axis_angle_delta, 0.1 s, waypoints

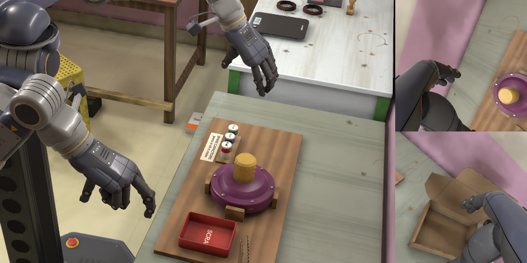R 347 -470 405, 0 0 -100, 100 0 0, 96, tips 15 -12 123, 24 105 124, 6 106 125, -10 40 66, -21 39 60. L 513 -11 414, -5 32 -95, -86 46 20, 96, tips 15 12 123, 21 -106 124, 4 -106 125, -13 -107 122, -28 -104 102. Base. Camera 599 -1160 1123, -13 78 -61, 98 19 4

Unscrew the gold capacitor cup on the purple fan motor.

right position: 0.0 0.0 0.0; rotation: -0.65 -0.75 0.09 0.1; thumb: 0.0 0.0 0.0; index: -0.1 0.0 0.0; middle: 0.0 0.0 0.0; ring: 0.0 0.0 0.0; little: 0.0 0.0 -0.1
left position: 0.7 0.7 -0.8; rotation: 0.41 0.21 -0.89 12.4
base: 0.1 0.0 0.0
